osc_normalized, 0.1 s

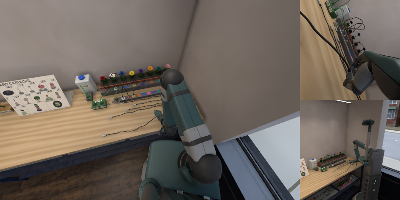R 411 178 55, 50 -3 -87, 63 70 33, 2, tips 17 34 106, 19 57 108, 6 45 63. Base. Head 10 57. Camera 9 185 893, 53 9 -84, 17 -99 0

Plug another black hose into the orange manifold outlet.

[0.020, 0.022, 0.027, 0.125, 0.049, -0.085, 1.00, 0.000, 0.006, 0.000, 0.000, 0.000, 0.000, 0.000, 0.000, 0.000, 0.000, 0.000, 0.000, 0.000, 0.000]
